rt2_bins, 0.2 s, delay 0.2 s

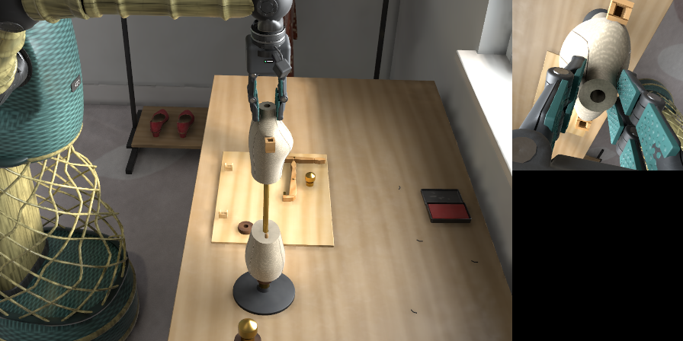R 833 -451 517, 0 4 -100, -96 -26 -1, 34. Base. Camera 1039 -1628 1220, -15 80 -58, 98 20 1

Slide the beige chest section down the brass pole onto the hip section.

0 128 128 103 128 128 128 198 128 128 128
